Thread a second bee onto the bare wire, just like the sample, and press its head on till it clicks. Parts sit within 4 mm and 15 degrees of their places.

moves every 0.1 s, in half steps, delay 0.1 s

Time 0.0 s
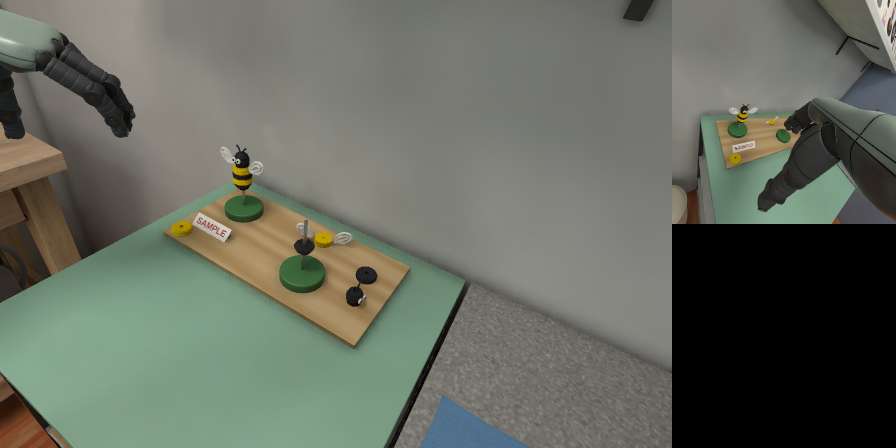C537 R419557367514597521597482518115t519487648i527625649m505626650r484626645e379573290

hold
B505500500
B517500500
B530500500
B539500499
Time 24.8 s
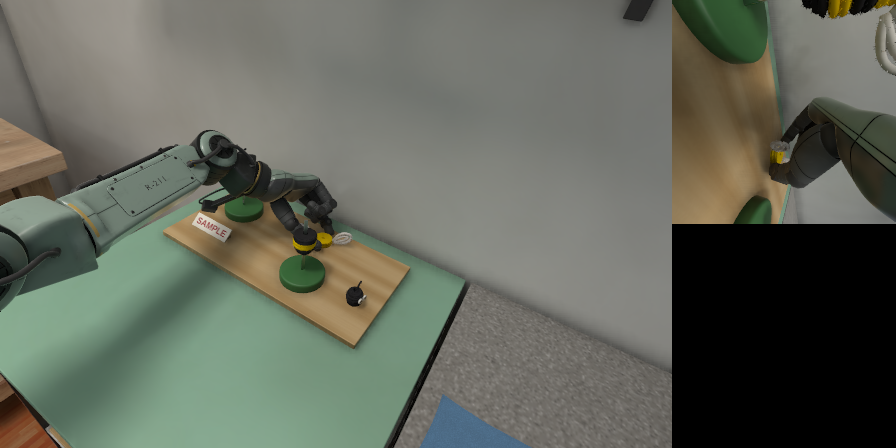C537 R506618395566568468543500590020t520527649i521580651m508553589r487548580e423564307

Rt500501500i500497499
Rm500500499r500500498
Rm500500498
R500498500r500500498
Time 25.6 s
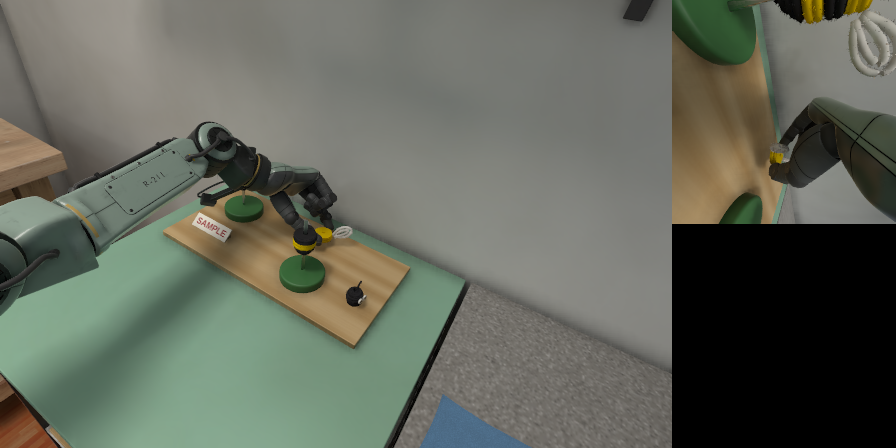C537 R506613395567568470541500591019t520527649i521578650m508553587r487548577e422565306

R497438485500480500500
R497438481500476500500
R494440476500472500500
R491440468498470501500t500504500i500498500m500500499r500500499
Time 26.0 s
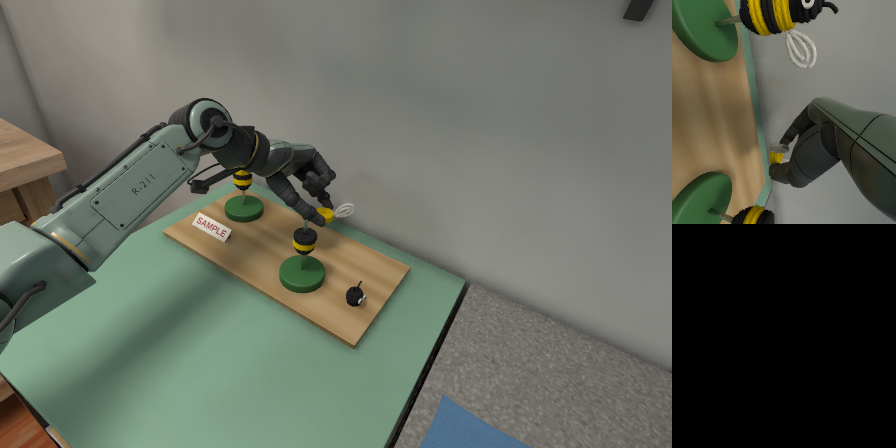C537 R505599392571568482525499597019t520527649i521578650m508553587r487548577e422574299

R487442458497468499500
R485448452500468500500
R486456449500470500500t500502499
R485468448498476501500
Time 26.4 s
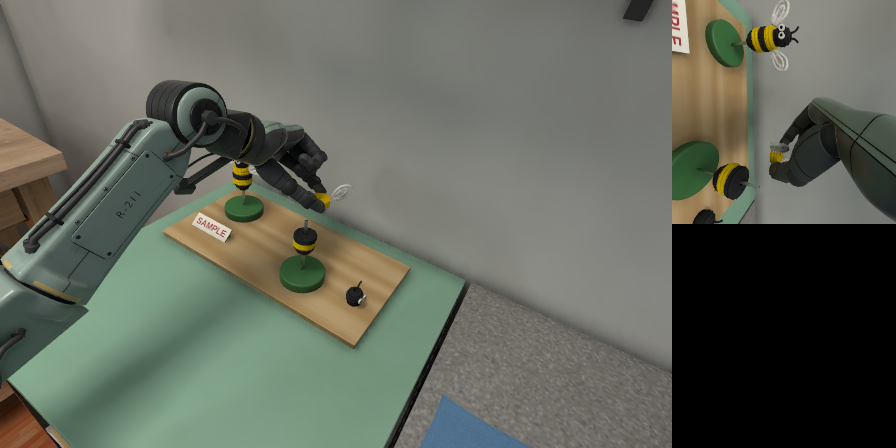C537 R502586384573568500500499600018t520528649i521578650m508553586r487548576e422581289

R485482448498480501500
R485496452498484501500
R488504460498490501500
R491508472498494501500
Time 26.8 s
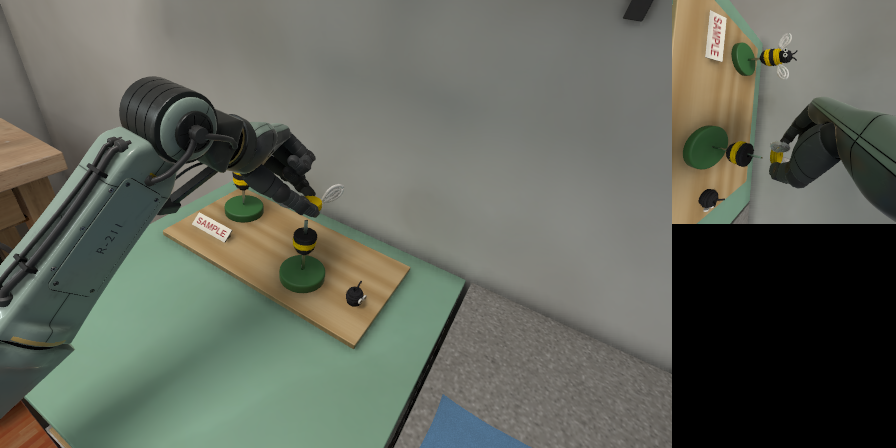C537 R498583373573568511485500599018t520528649i521577650m508553586r487548576e422587280

R496510483
R498506494
hold
hold
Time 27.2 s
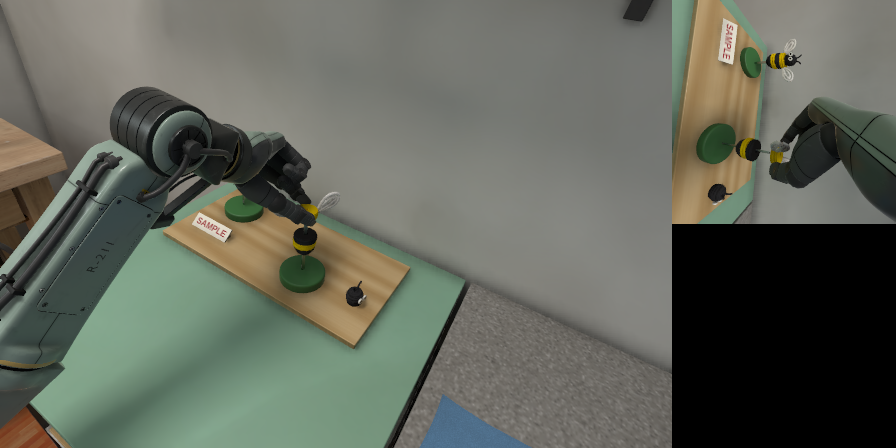C537 R497584370572568512483500599018t520528649i521577650m508553586r487548576e421589277

R500504500501500502500
R500510500503500501500
R502510499
R500506500
R500504500
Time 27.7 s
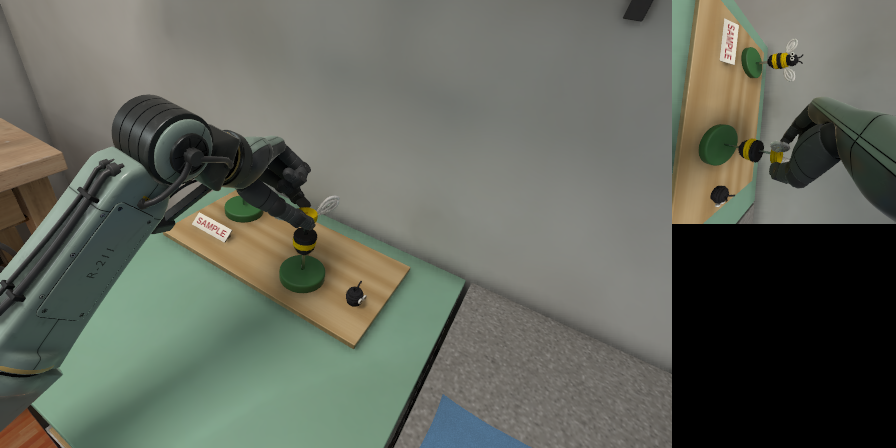C537 R497586370572568513483499599018t520528648i521577650m508553586r487548576e421590276

R500506500
R500504500
R500504500
hold
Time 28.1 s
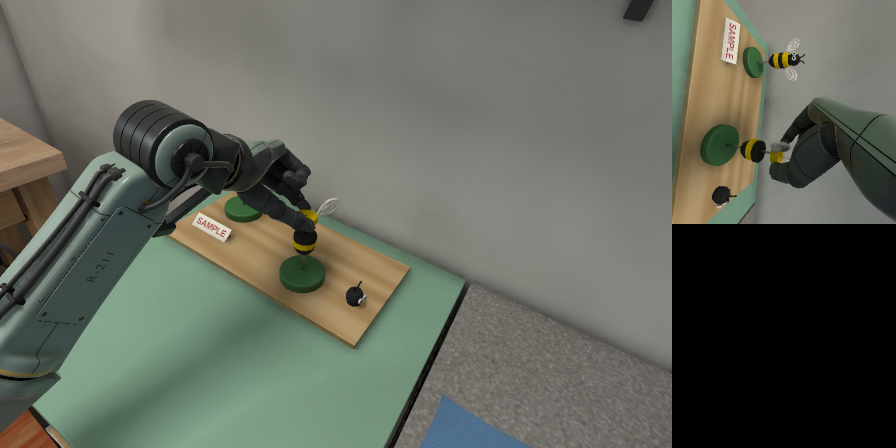C537 R497587370572568513483499599018t520528648i521577650m508553586r487548576e420590275

hold
Rt501503500i500497500
hold
R500500500
